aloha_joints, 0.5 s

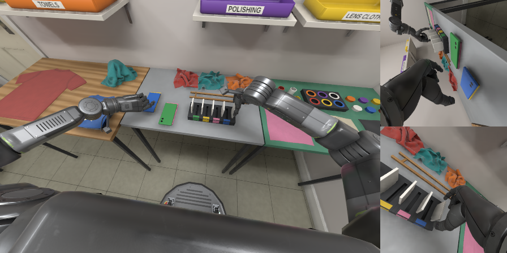R joints 66 39 -68 107 -143 82 -117, 530 -144 83, 0 0 -100, 100 -2 0, 47, tips 15 5 124, 15 89 125, 6 44 75, -10 40 66, -21 40 59. L joints 23 75 -39 109 123 -17 -129, 501 302 93, 87 -4 -49, 5 100 0, 55, tips 15 1 124, 15 -95 126, 6 -43 74, -10 -40 66, -21 -39 59. Torso joints 261. Base. Head 8 54. Camera 96 11 556, 53 8 -85, 14 -99 -1
[0.405, 1.317, -0.680, 1.905, 2.145, -0.302, -2.244, 0.58, 0.015, 0.001, 0.124, 0.015, -0.095, 0.126, 0.006, -0.043, 0.074, -0.010, -0.040, 0.066, -0.021, -0.039, 0.059, 1.144, 0.675, -1.192, 1.861, -2.497, 1.429, -2.041, 0.49, 0.015, 0.005, 0.124, 0.015, 0.089, 0.125, 0.006, 0.044, 0.075, -0.010, 0.040, 0.066, -0.021, 0.040, 0.059, 0.261, 0.000, 0.000, 0.000, 0.139, 0.943]

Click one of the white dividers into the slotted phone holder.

[0.437, 1.315, -0.717, 1.896, 2.096, -0.271, -2.182, 0.58, 0.015, 0.001, 0.124, 0.015, -0.095, 0.125, 0.006, -0.043, 0.074, -0.010, -0.041, 0.066, -0.021, -0.040, 0.059, 1.132, 0.676, -1.200, 1.856, -2.511, 1.413, -2.038, 0.49, 0.015, 0.004, 0.124, 0.015, 0.090, 0.125, 0.006, 0.043, 0.074, -0.010, 0.040, 0.067, -0.021, 0.040, 0.059, 0.261, 0.000, 0.000, 0.000, 0.139, 0.942]
